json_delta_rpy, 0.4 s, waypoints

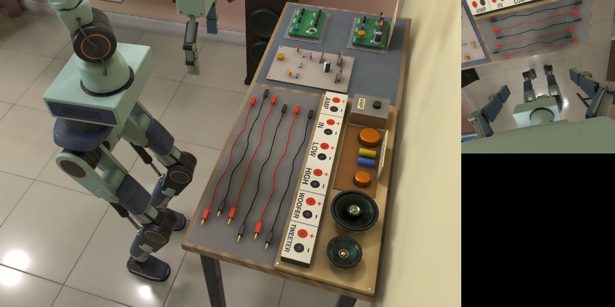R 348 -62 1178, 0 0 -100, 0 -100 0, 138. Base. Camera 630 -831 1801, -19 61 -77, 97 24 -5

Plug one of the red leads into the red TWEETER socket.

{"arm": {"position": {"x": 0.2, "y": 0.0, "z": -82.4}, "rotation": {"roll": 0.0, "pitch": -0.1, "yaw": 0.0}}}
